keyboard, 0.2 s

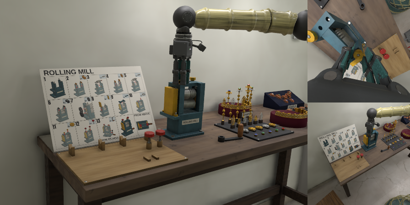R 113 174 1215, 0 100 0, -38 0 -92, 31. Base. Camera 400, 1 22 98, 100 -4 0

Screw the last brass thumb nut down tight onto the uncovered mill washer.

> d1 s1 q22
